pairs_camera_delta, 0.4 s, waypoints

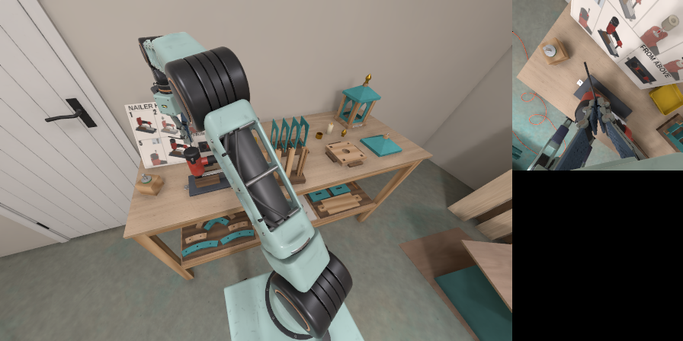R -263 -122 657, 0 69 72, 28 -70 66, 3. Base. Camera 617, 0 -69 -72

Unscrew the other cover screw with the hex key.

position x=+2 y=+2 z=+0 rotation rx=+0.1 ry=-1.6 rz=-1.6 grip=-3 | base forward=+0 left=+0 turn_left=+0.0
